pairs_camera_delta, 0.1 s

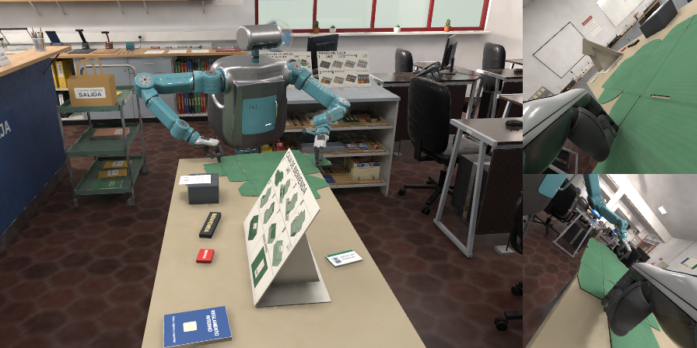R -197 -62 1963, 33 88 35, 94 -29 -18, 0, tips 21 44 80, 17 49 125, 6 44 75. L 250 -41 1905, -3 99 13, 12 -12 99, 0, tips 21 -44 81, 17 -48 125, 6 -44 75. Base. Camera 715, 0 -92 -39

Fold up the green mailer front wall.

R: position x=+4 y=-7 z=+18 rotation rx=+0.0 ry=-3.7 rz=-1.6 thumb thumb_x=+0 thumb_y=+1 thumb_z=+0 index index_x=-1 index_y=+6 index_z=+1 middle middle_x=+0 middle_y=+0 middle_z=+1 | L: position x=-4 y=+9 z=-19 rotation rx=-0.2 ry=-2.1 rz=-1.4 thumb thumb_x=+0 thumb_y=+0 thumb_z=+0 index index_x=-1 index_y=-4 index_z=+1 middle middle_x=+1 middle_y=+0 middle_z=+0 | base forward=+0 left=+0 turn_left=+0.0
